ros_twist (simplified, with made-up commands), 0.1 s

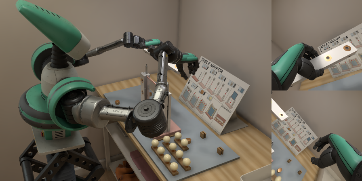R 555 -154 412, 31 -1 -95, 90 31 29, 25, tips 15 27 125, 24 67 126, 6 67 125, -10 40 66, -21 39 59. L 618 204 347, 48 -8 -88, -88 -9 -47, 39, tips 16 -19 124, 21 -73 125, 4 -73 125, -13 -72 121, -27 -70 109. Base. Camera -148 -1183 1026, 35 80 -49, 91 -41 -2

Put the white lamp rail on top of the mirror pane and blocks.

right_twist: {linear: {x: 0.003, y: -0.044, z: 0.008}, angular: {x: -0.02, y: -0.06, z: 0.05}}
right_gripper: {position: 0.024}
right_thumb: {thumb_x: 0.000, thumb_y: 0.000, thumb_z: 0.000}
right_index: {index_x: 0.000, index_y: 0.000, index_z: 0.000}
right_middle: {middle_x: 0.000, middle_y: 0.000, middle_z: 0.000}
right_ring: {ring_x: 0.000, ring_y: 0.000, ring_z: 0.000}
right_little: {little_x: 0.000, little_y: 0.000, little_z: 0.000}
left_twist: {linear: {x: -0.115, y: -0.063, z: 0.114}, angular: {x: 0.07, y: -0.90, z: -0.06}}
left_gripper: {position: 0.024}
left_thumb: {thumb_x: 0.000, thumb_y: 0.000, thumb_z: 0.000}
left_index: {index_x: 0.000, index_y: 0.000, index_z: 0.000}
left_middle: {middle_x: 0.000, middle_y: 0.000, middle_z: 0.000}
left_ring: {ring_x: 0.000, ring_y: 0.000, ring_z: 0.000}
left_little: {little_x: 0.000, little_y: 0.000, little_z: 0.000}
cmd_vel: {linear: {x: 0.000, y: 0.000}, angular: {z: 0.00}}
